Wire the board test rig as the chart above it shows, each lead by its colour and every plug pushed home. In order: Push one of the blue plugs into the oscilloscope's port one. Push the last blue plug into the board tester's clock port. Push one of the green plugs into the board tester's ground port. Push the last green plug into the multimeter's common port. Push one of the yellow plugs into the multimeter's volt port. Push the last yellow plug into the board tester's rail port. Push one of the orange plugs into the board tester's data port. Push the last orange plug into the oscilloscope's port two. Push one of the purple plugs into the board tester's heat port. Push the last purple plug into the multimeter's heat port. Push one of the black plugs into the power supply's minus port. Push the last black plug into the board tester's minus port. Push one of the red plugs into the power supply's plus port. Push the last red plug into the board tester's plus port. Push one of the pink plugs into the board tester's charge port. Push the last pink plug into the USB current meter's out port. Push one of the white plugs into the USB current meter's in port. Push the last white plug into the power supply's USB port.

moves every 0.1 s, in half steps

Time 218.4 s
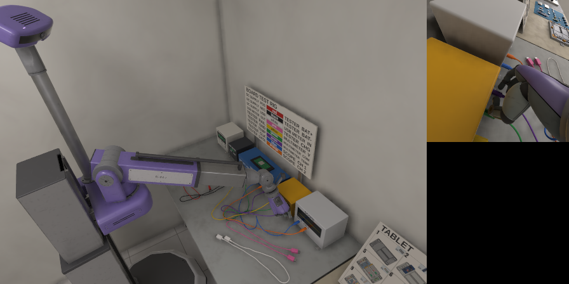C535 R555767468518592534537526411004t518531604i518565605m506535584r492530575l482531568e508706472

R468442520498496499500t500501500i500499500m500501503r500501503
R450450545495490497500m500501502l501501502
R432470572493486497500
R421486591491484496500
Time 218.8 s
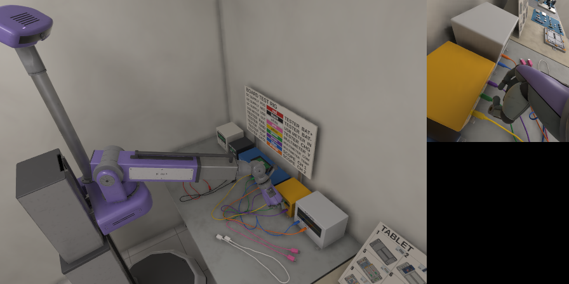C535 R546758475517593532542522412003t518532604i518564605m506536586r492532578l482532570e498699478

R416492597493482497500l500500501
R414492596493482497500
R414492596493482497500
R416492597492482494500
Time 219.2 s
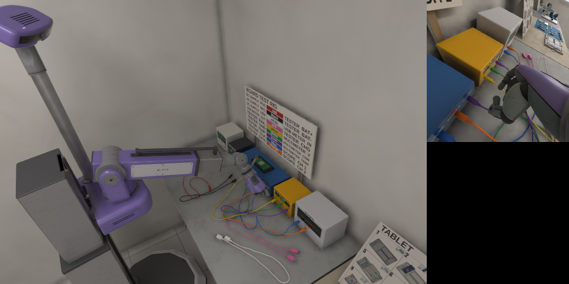C535 R530756494517594529553516417003t518532604i518564605m506536587r492532578l482532571e481698494

R416492597492480494500
R413492598494480495500
R414494596494482495500
R415494595494482495500
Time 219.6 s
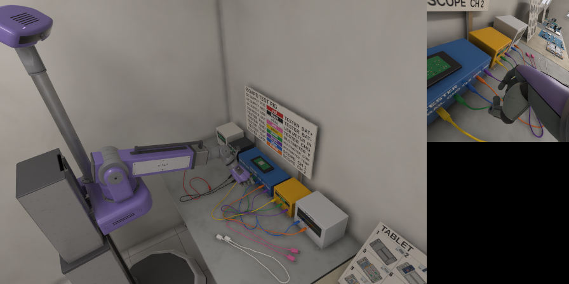C535 R513755513518595525563509423003t518532604i518564605m506536587r492532578l482532571e463698508

R416494597494482495500
R420492593495482496500
R427494583495484496500
R438494570497486496500
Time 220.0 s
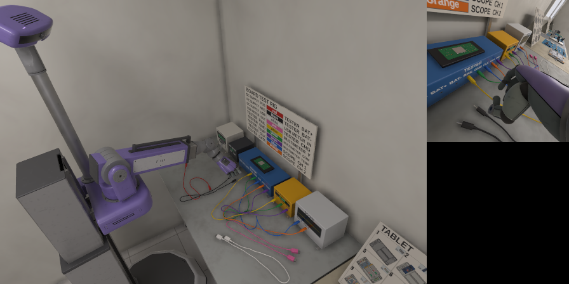C535 R498754531519596523572502431003t518532604i518564605m506536587r492532578l482532571e448698521

R451496556496488498500
R467496537498492499500
R485498517
hold
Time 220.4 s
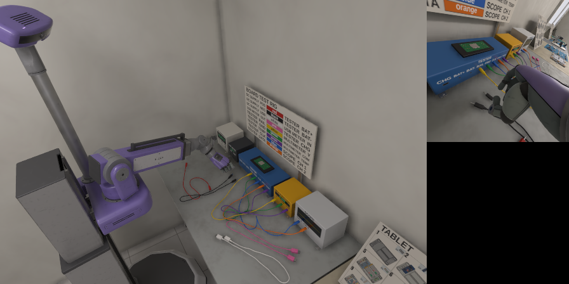C535 R490753539519596522576500435003t518532604i518564605m506536587r492532578l482532571e441698527

hold
hold
hold
B500504500
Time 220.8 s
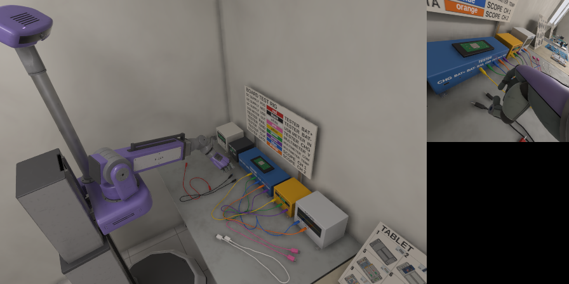C535 R490753539519596522576500435003t518532604i518564605m506536587r492532578l482532571e441698526

B500507500
B500506500
hold
hold
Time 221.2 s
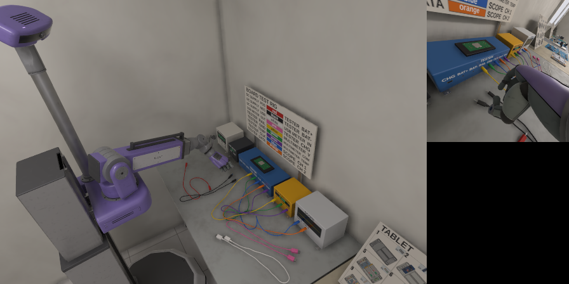C535 R489753541519596522576500435003t518532604i518564605m506536587r492532578l482532571e440698528

hold
hold
R501502498
R501516498
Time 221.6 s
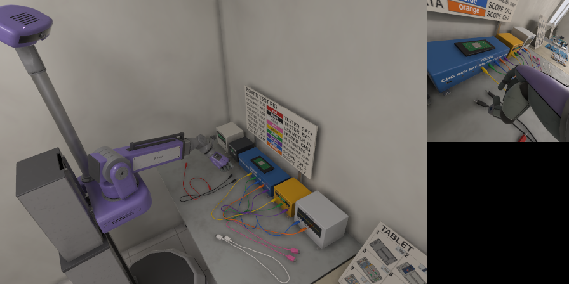C535 R489754541519596522576500435003t518532604i518564605m506536587r492532578l482532571e440698528

R499532497
R498546499
R500552500
R500550500
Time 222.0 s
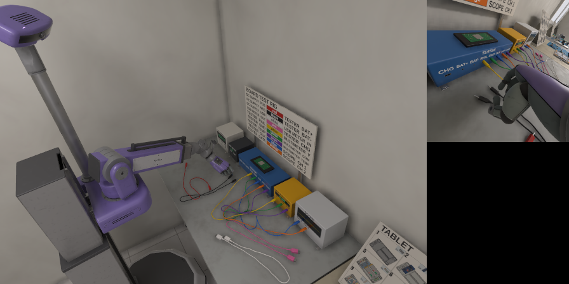C535 R489763541519596522576500435003t518532604i518564605m506536587r492532578l482532571e441705529

R501540498
R499522497500498500500
hold
hold
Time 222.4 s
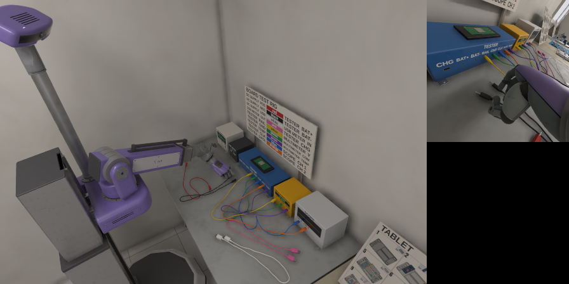C535 R489767541519596522576500435003t518532604i518564605m506536587r492532578l482532571e441709529

hold
R508514506500496500500t500498500i500502500
R514530513500492500500
R515540516500490500500
R512538512500492500500
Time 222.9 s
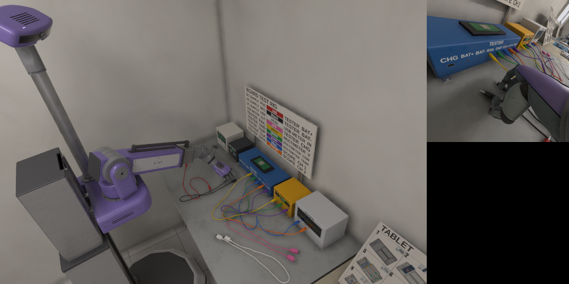C535 R491772543518596523579500439006t518530604i518566605m506536587r492532578l482532571e443714530

R506532505
R502524501
R500512500
hold
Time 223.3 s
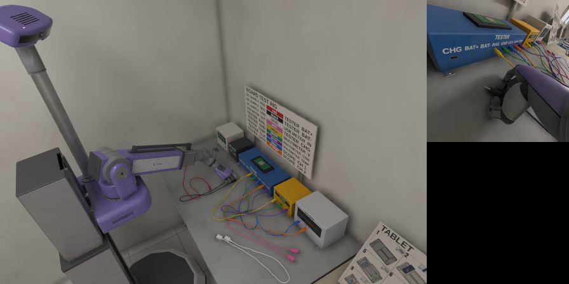C535 R492777544518596523580500440006t518530604i518566605m506536587r492532578l482532571e444718531

hold
hold
hold
Ri499500501
